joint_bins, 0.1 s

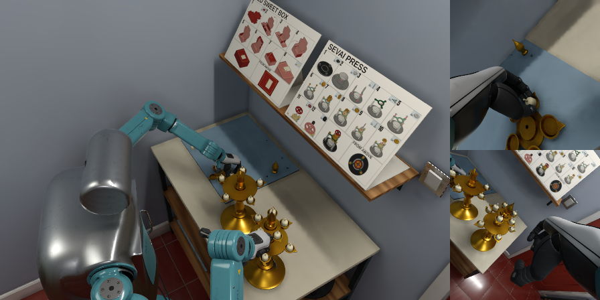R joints 89 52 -43 123 83 -99 38, 428 -203 418, 0 0 -100, 90 44 0, 31, tips 16 15 107, 16 78 107, 6 43 74. L joints 81 63 -111 86 40 -35 74, 530 432 33, -2 1 -100, -97 -25 1, 16, tips 15 -30 125, 24 -61 125, 6 -61 126. Torso joints 326. Base. Camera 239 -687 1347, 16 69 -71, 97 -23 -1

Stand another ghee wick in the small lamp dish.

128 128 128 128 128 128 128 80 128 128 128 128 128 128 128 128 128 128 128 128 128 128 128 128 48 128 128 128 128 128 128 128 127 128 128 128 128 128
